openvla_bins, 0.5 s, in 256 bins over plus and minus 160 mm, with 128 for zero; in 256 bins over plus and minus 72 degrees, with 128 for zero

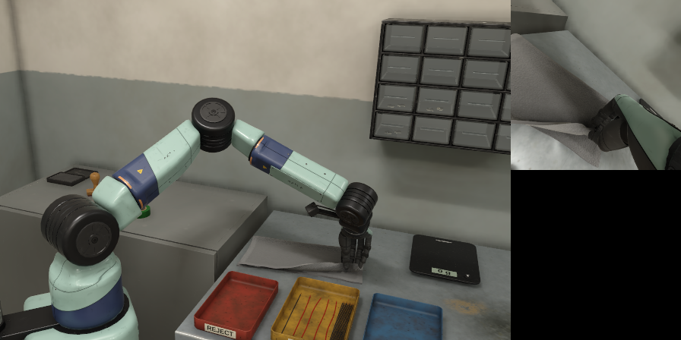R 233 236 1221, -3 95 31, 27 -29 92, 0, tips 13 37 124, 21 51 126, 4 51 126, -13 47 122, -27 49 110. Camera 624, 2 -94 -34

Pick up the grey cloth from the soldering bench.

128 129 128 128 128 128 0 127 125 131 128 130 130 128 130 128 128 130 128 127 130 128
